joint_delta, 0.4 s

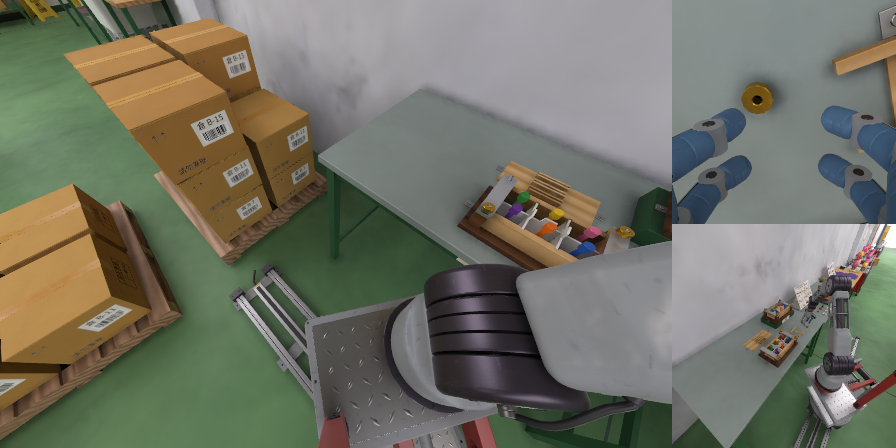R joints 108 37 98 6 40 -126, 127 -582 68, 4 -11 -99, 97 24 1, 49, tips 18 -32 146, 18 32 146, -18 32 146, -18 -32 147. Torso joints 381. Base. Camera 292 175 520, 54 -12 -83, -21 -98 0

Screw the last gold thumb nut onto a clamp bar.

R514536470512497396501t500500500i500500500m500500500
